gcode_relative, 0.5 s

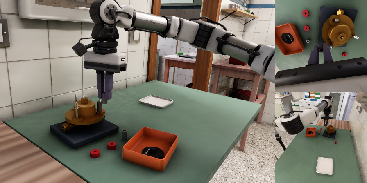R 725 183 991, -1 0 -100, 99 15 -1, 13. Base. Camera 322 626 1183, 53 -80 -29, -83 -56 5

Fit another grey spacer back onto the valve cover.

G91 G1 X38.4 Y57.0 Z12.5 A0.1 B-0.5 C10.9 S0.0
